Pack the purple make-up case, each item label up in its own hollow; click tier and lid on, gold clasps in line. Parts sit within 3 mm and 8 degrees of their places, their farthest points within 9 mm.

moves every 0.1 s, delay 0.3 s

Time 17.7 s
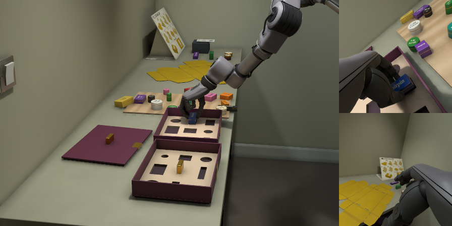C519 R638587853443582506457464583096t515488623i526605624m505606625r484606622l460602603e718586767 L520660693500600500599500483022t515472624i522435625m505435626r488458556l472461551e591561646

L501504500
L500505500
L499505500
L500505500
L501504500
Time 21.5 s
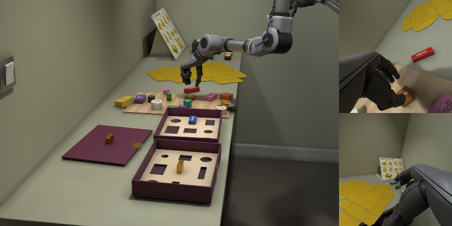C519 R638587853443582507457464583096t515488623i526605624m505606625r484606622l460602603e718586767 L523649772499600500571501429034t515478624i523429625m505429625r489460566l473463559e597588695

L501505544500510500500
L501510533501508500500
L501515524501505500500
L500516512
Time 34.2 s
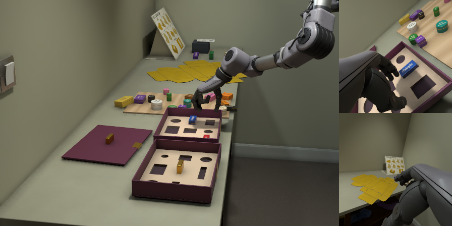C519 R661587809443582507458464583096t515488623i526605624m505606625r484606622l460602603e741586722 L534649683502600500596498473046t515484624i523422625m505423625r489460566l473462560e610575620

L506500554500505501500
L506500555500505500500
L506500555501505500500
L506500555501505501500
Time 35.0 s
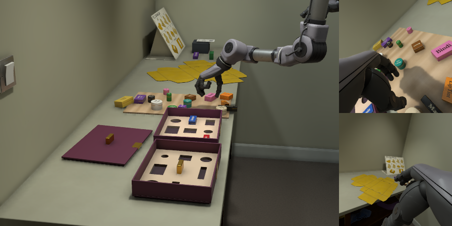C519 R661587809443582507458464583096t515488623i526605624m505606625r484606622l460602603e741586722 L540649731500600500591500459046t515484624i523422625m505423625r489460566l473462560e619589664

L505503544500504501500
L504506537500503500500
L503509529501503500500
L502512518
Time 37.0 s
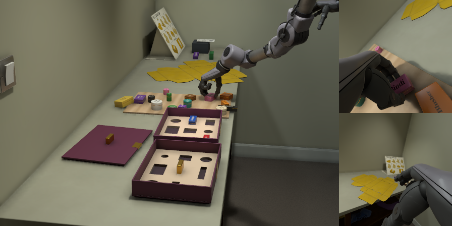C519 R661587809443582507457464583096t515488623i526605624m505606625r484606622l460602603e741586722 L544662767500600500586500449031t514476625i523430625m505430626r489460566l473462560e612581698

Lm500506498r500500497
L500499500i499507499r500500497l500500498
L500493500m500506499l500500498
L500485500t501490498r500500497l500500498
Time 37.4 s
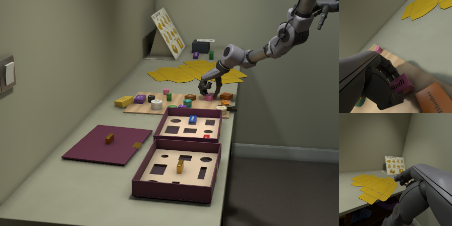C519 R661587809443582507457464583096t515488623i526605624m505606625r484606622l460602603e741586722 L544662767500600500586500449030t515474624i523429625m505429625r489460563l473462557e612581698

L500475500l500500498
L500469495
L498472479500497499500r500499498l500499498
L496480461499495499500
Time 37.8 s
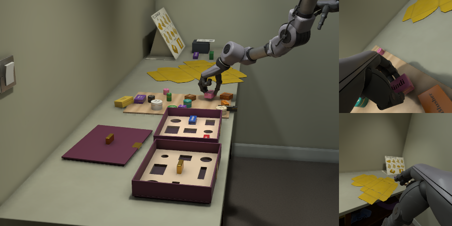C519 R661587809443582507457464583096t515488623i526605624m505606625r484606622l460602603e741586722 L544658767500600500586500449029t515474624i523430625m505430625r489460560l473462555e614582697

L495489450499493498500
L495496448499493497500r500499499l500499498
L494500446498493497500
L494500445498492497500
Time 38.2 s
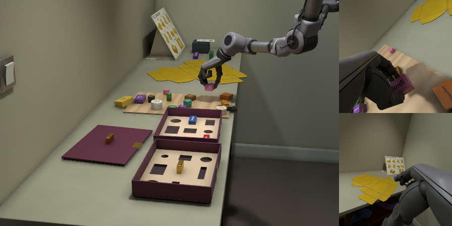C519 R661587809443582506457464583096t515488623i526605624m505606625r484606622l460602603e741586723 L543647756501600500588499453029t515475624i523430625m505430625r488459557l473461553e618586688

L495500446498492496500r500499499l500499499
L495500447498493496500
L494500446499493496500
L494501446499493496500
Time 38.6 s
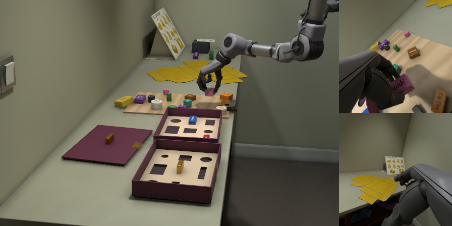C519 R661587809443582506457464583096t515488623i526605624m505606625r484606622l460602603e741586723 L541646733505600499593494464029t515475624i523430625m505430625r488458557l472460551e618589669

L494501446499492496500
L495502448499493497500
L496507454499494498500
L497514461499495499500
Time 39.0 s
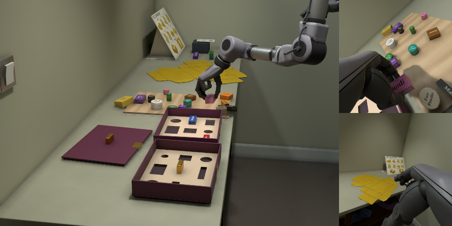C519 R661587809443582506457464583096t515488623i526605624m505606625r484606622l460602603e741586723 L538647710512599498596488474029t515475624i523430625m505430625r488457556l472460550e614587649

L498520476
L499523490500498500500
L500519499
L500514501
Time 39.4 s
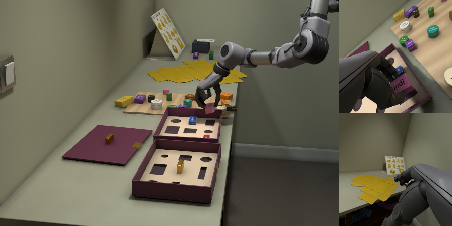C519 R661587809443582506457464583096t515488623i526605624m505606625r484606622l460602603e741586723 L537651691514599498597486482029t515475624i523430625m505430625r488457556l472460550e610581631

L500509500
L500505500
hold
hold
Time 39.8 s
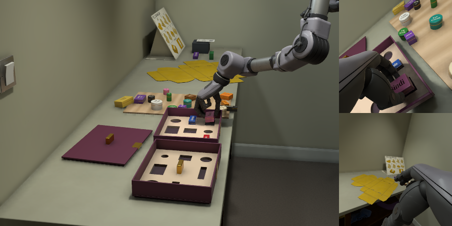C519 R661587809443582507457464583096t515488623i526605624m505606625r484606622l460602603e741586722 L537658690514599498598485484029t515475624i523430625m505430625r488457556l472460550e611582633

hold
L500501500
L500502500
L500504500499499501500
L499505500
L500505501
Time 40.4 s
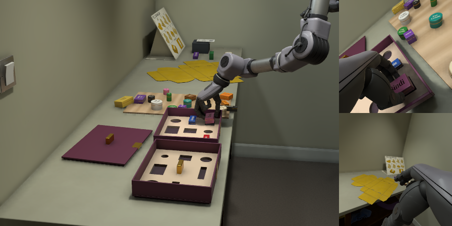C519 R661587809443582507457464583096t515488623i526605624m505606625r484606622l460602603e741586722 L537659690514599498598486484029t515475624i523430625m505430625r488457556l472460550e611582634

L500505500
L500504500
L500502500
hold
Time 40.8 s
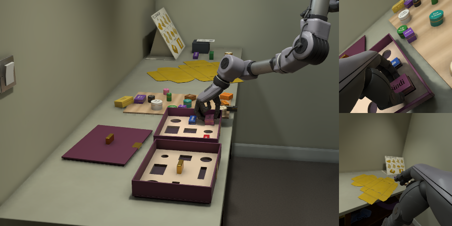C519 R661587809443582507457464583096t515488623i526605624m505606625r484606622l460602603e741586722 L536661690513599498598486485029t515475624i523430625m505430625r488457556l472460550e612583636

hold
L499501500t500495499i500503499m500503499
L498501500t501500500i500501500m500501500
Lt500501500i500499500m500499500
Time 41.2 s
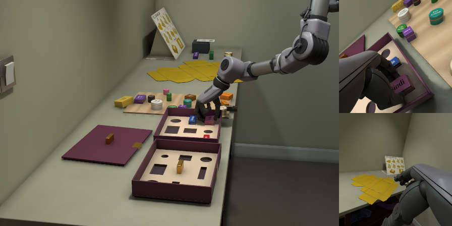C519 R661587809443582507457464583096t515488623i526605624m505606625r484606622l460602603e741586722 L536662690513599498598486485029t515475624i523430625m505430625r488457556l472460550e612583636

L499499500
Lt500500499i500498500m500498500
Li500498500m500498500
Lt500502500i500497500m500497500
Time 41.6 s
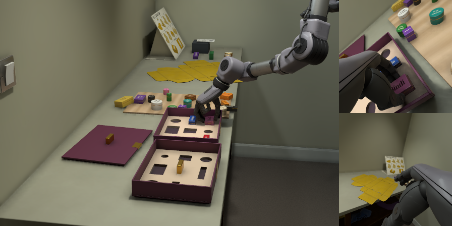C519 R661587809443582507457464583096t515488623i526605624m505606625r484606622l460602603e741586722 L536662690514599498598486485032t515477624i523430625m505430625r488457556l472460550e612583637

Lt500503500
L500498500
L500492500t500501500
L500485501t500501500i500498500m500499500
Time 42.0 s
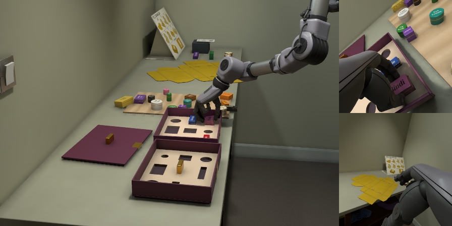C519 R661587809443582507457464583096t515488623i526605624m505606625r484606622l460602603e741586722 L536662690513599498598486485036t515478624i523427625m505427625r488457556l472460550e612583636

L501477504500503499500t500505500i500495500m500495500r500502504l500502504
L503474509500506499500t500509500i501491500m500491500r500503506l501502506
L505478517500512500500t500509501r500502508l501502507
L508486524501516500500m500495500
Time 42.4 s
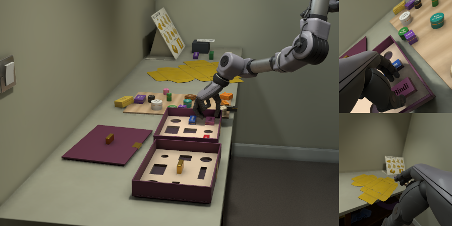C519 R661587809443582507457464583096t515488623i526605624m505606625r484606622l460602603e741586722 L536658691513599497598486484040t515480624i523425625m505426625r488457556l472460550e611583635

L509493527501518500500r500500504l500500503
L508497527500519501500l500500502
L509499528501519501500
L510500528501520501500r500500501
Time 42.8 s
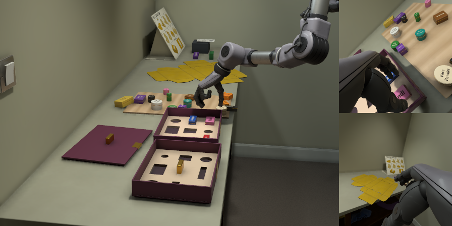C519 R661587809443582507457464583096t515488623i526605624m505606625r484606622l460602603e741586722 L539650698513599496593486466057t514490625i524417625m505417625r489460564l473462558e611582634

L509500528501520501500
L508500527501519501500
L509500527501518501500
L509500527502519501500
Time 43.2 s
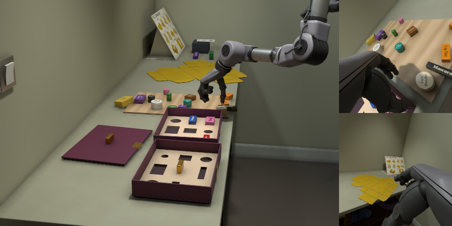C519 R661587809443582507457464583096t515488623i526605624m505606625r484606622l460602603e741586722 L543649710509599493579488440058t514490625i524417625m505417625r489460566l473462559e613585640

L509500527502519501500
L508499527502519501500
L509500526502519500500
L509500526502519500500
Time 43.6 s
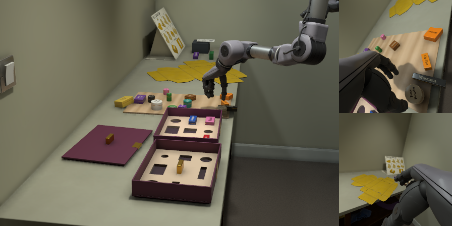C519 R661587809443582507458464583096t515488623i526605624m505606625r484606622l460602603e741586722 L546649722506600493560491420058t514490625i524417625m505417625r489460566l473462559e614587648

L509499527502519501500
L509500527502519501500
L509500527502519500500
L508500526502519500500
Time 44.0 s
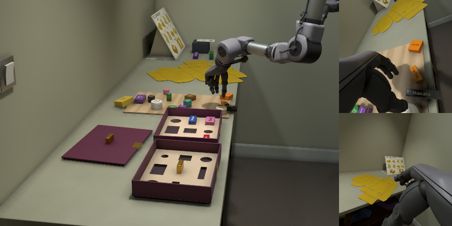C519 R661587809443582507458464583096t515488623i526605624m505606625r484606622l460602603e741586722 L550649733503600494535493406058t514490625i524417625m505417625r489460566l473462559e612588656

L508499527502519500500
L508499528502519500500
L508500527502519500500
L509500527501519500500
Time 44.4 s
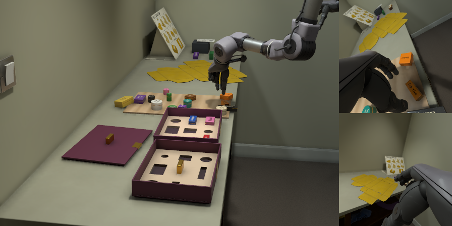C519 R661587809443582507458464583096t515488623i526605624m505606625r484606622l460602603e741586722 L554649745500600496507496400058t514490625i524417625m505417625r489460566l473462559e610588666

L509500527501519499500
L508501527501518499500
L507503525501517500500
L507505522500516500500
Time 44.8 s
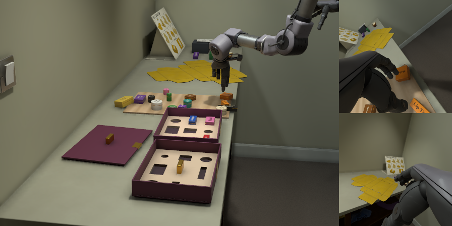C519 R661587809443582507458464583096t515488623i526605624m505606625r484606622l460602603e741586722 L558649757500600498478498402058t514490625i524417625m505417625r489460566l473462559e607586678

L507507519500514500500
L505508516500511500500
L503510510500507500500
L502511506500504500500
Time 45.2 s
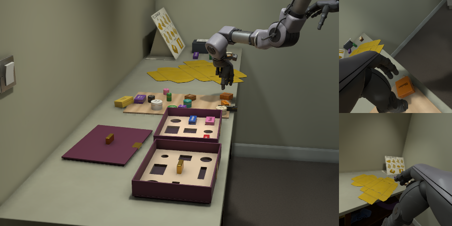C519 R661587809443582507458464583096t515488623i526605624m505606625r484606622l460602603e741586722 L561651767500600499455499411058t514490625i524417625m505417625r489460566l473462559e602581691

hold
L500502500
hold
hold
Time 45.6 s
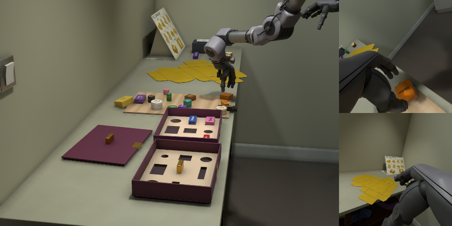C519 R661587809443582507458464583096t515488623i526605624m505606625r484606622l460602603e741586722 L563655771500600499446499416058t514490625i524417625m505417625r489460566l473462559e599576700

L499506499501500500500
L499511498
L499514499
L500513500t501499500i500502500m500501500
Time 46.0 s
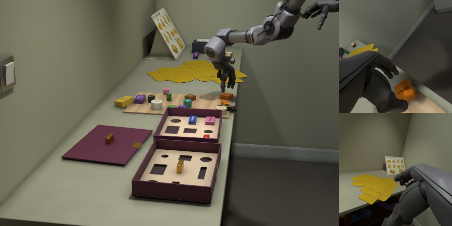C519 R661587809443582507457464583096t515488623i526605624m505606625r484606622l460602603e741586722 L562656771500600499446499416058t514490625i524417625m505417625r489460566l473462559e599576700

L500510501t501495500i499505500m500505500
L500507500t500492500i499509500m500508500
L500503500t500489500i500505500m500510500
Lt500496500i500505500m500505500
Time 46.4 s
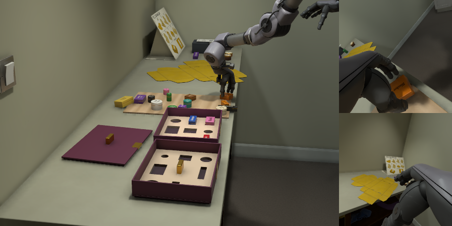C519 R661587809443582507457464583096t515488623i526605624m505606625r484606622l460602603e741586722 L562661771500600500446500416057t515490625i524418625m505417625r489460566l473462559e596574703

Lt500501500i500504500m500501500
Lt500497499i500503500m500501499
Lt501490498i500503499m500503499r500500497l500500498
Lt501485497i500504499m500505498
L500499500t501487498i500505499m500505499r500500497l500500497
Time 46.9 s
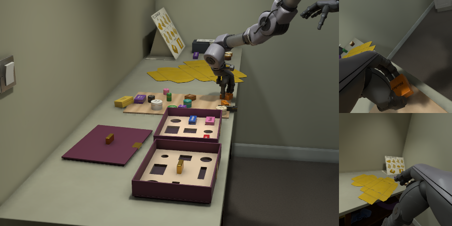C519 R661587809443582507457464583096t515488623i526605624m505606625r484606622l460602603e741586722 L562662771500600500446500416043t515484625i523425625m505425625r489460566l473462559e595573704

L500494500t501488498i499507499m500507499r500500497
L500488500r500500497l500500498
L500481500l500500498
L500477500r500500497l500500498
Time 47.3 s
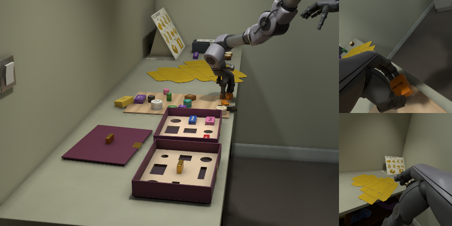C519 R661587809443582507457464583096t515488623i526605624m505606625r484606622l460602603e741586722 L562662771500600500446500416041t515481624i523425625m505425625r489460563l473462557e595573704

L500477500
L500479500r500499497l500499498
L501485500
L500490500
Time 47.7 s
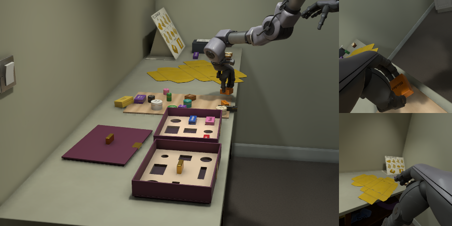C519 R661587809443582507457464583096t515488623i526605624m505606625r484606622l460602603e741586722 L562655771500600500446500416041t515481624i523425625m505425625r489460560l473462555e599577699

L500495500r500499499l500499498
hold
hold
Lm500507498r500499499l500499499
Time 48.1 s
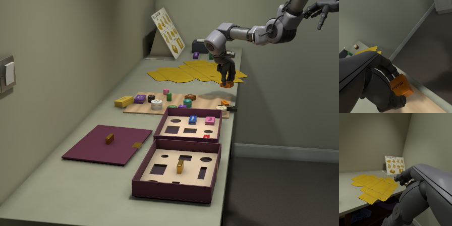C519 R661587809443582507457464583096t515488623i526605624m505606625r484606622l460602603e741586722 L562648771500600500446500416041t515481624i523425625m505425625r488459557l473461553e601578697

B501500500
B503505500
B506515500
B511527500
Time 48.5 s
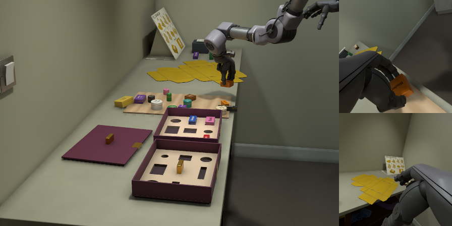C519 R661587809443582507457464583096t515488623i526605624m505606625r484606622l460602603e741586722 L562648771500600500446500416041t515481624i523425625m505426625r488458556l472460551e601578697

B515537500
B519546500
B521552500
B523557500
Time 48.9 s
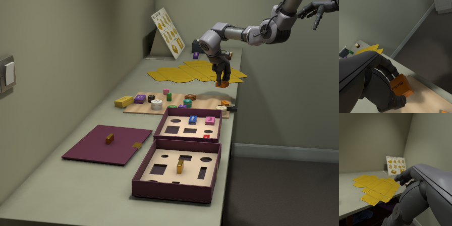C519 R653587807443582507457464583096t515488623i526605624m505606625r484606622l460602603e735586721 L554648769500600500446500416041t515481624i523426625m505426625r488457556l472460551e594578696

B525561500
B525560500
B525560500
B523556500
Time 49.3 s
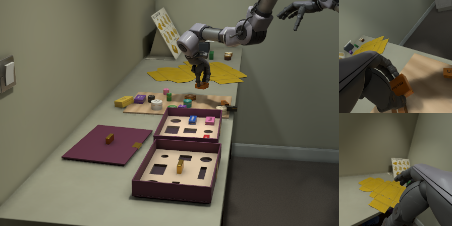C519 R629587802443582507458464583096t515488623i526605624m505606625r484606622l460602603e712586716 L530648763500600500446500416041t515481624i523426625m505426625r488457556l472460551e571578690

B521551500
B518544500
B514535500
B511525500
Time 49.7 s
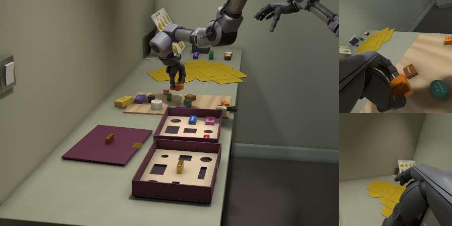C519 R602587796443582507457464583096t515488623i526605624m505606625r484606622l460602603e685586709 L503648757500600500446500416041t515481624i523426625m505426625r488457556l472460551e544578684

B506515500
hold
hold
hold
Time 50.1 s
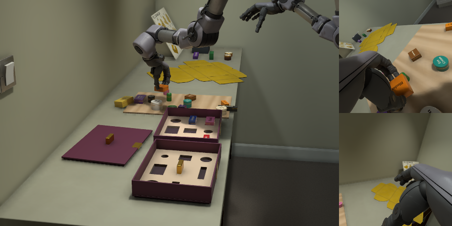C519 R587587792443582507458464583096t515488623i526605624m505606625r484606622l460602603e668586706 L488647754500600500446500416041t515481624i523426625m505426625r488457556l472460551e528578680

hold
hold
hold
hold
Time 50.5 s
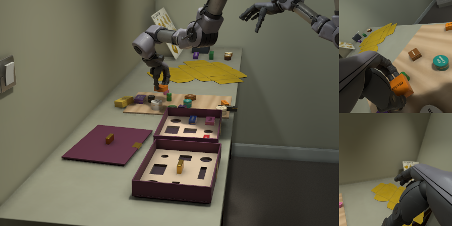C519 R587587792443582507457464583096t515488623i526605624m505606625r484606622l460602603e667586705 L488648754500600500446500416041t515481624i523426625m505426625r488457556l472460551e526578680

L502499493500499500500
L505498485500498500500
L509498476500497500500
L511499469500496500500
L514500459500494500500
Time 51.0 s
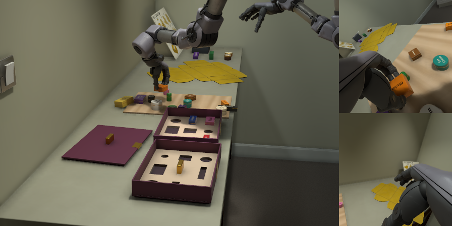C519 R587587792443582507457464583096t515488623i526605624m505606625r484606622l460602603e667586705 L488647753500600500447500415041t515481624i523426625m505426625r488457556l472460551e527579678

L516500453500493500500
L518500449500493500500
L518501449500493499500
L518501449500493499500t500488498
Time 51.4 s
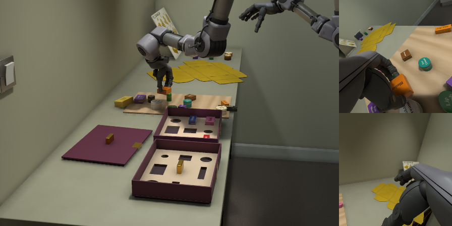C519 R587587792443582506457464583096t515488623i526605624m505606625r484606622l460602603e667586705 L493647740500600500452500412041t515481624i523426625m505426625r488457556l472460551e534586663

L517500449500493500500
L518500448499493500500
L518501448499493500500
L517501449500493499500
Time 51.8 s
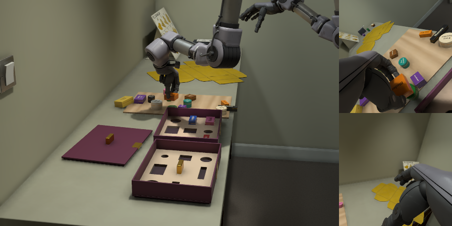C519 R587587792443582506457464583096t515488623i526605624m505606625r484606622l460602603e667586705 L500647718500600500462500408041t515481624i523426625m505426625r488457556l472460551e543588638

L517501449500493499500
L517501450500493500500
L518503451500493500500
L516509455500494500500
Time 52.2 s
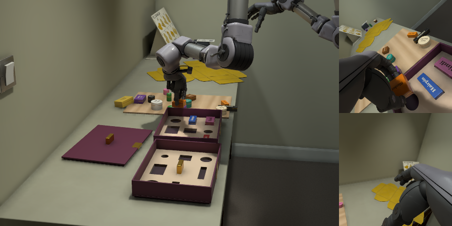C519 R587587792443582506457464583096t515488623i526605624m505606625r484606622l460602603e667586705 L508647695500600500472500404041t514481624i523426625m505426625r488457556l472460551e548582612

L512515464500495500500
L507520480500497500500
L503523492
L501521499
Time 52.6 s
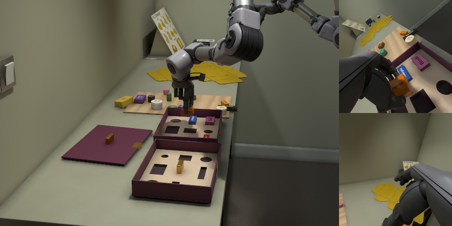C519 R587587792443582506457464583096t515488623i526605624m505606625r484606622l460602603e667586705 L515648674500600500482500402041t514481624i523426625m505426625r488457556l472460551e551568591

L500515501
L500509500
L499505500
L499502500
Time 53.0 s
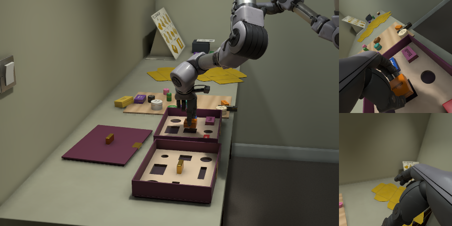C519 R587587792443582507457464583096t515488623i526605624m505606625r484606622l460602603e667586705 L517657669500600500484500401041t514481624i523426625m505426625r488457556l472460551e554568590

hold
hold
hold
hold
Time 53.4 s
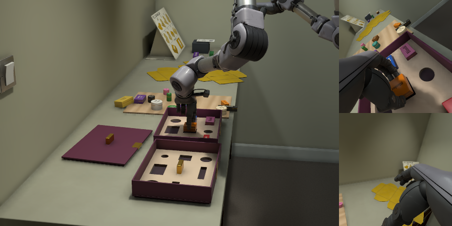C519 R587587792443582507457464583096t515488623i526605624m505606625r484606622l460602603e667586705 L517660669500600500484500401041t514481624i523426625m505426625r488457556l472460551e554570592

L500500500500499500500
L500502499501499501500
L501504498
L501505499501500500500
L500505500
L499505500t502488498
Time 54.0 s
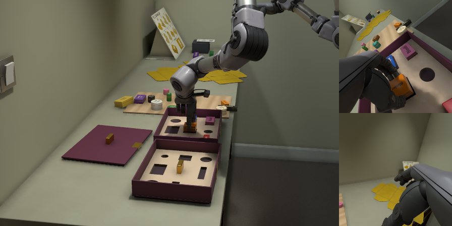C519 R587587792443582507457464583096t515488623i526605624m505606625r484606622l460602603e667586705 L517660669499600500485500401041t514481624i523426625m505426625r488457556l472460551e554569592

L500504500
hold
hold
hold
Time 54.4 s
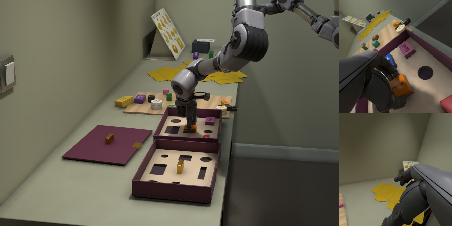C519 R587587792443582507457464583096t515488623i526605624m505606625r484606622l460602603e667586705 L517662669499600501485501401041t514481624i523426625m505426625r488457556l472460551e554570593

hold
hold
L501500500
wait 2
L500501499t501491499i500505499m500506498
Lt500497500i500502500m500502500
L500500499t500501500i500499500m500499500
L500499499
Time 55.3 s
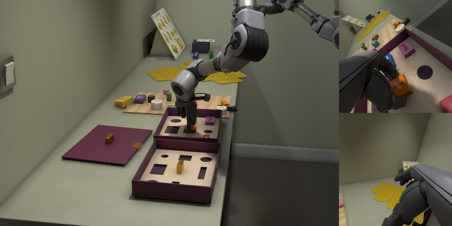C519 R587587792443582507457464583096t515488623i526605624m505606625r484606622l460602603e667586705 L517663669499600501485501401041t515482624i523426625m505426625r488457556l472460551e555570593

Li500499500m500499500
Lt500501500i500499500m500499500
Lt500503500i500497500m500497500
Lt500506500i500495500m500494500r500501503l500501502
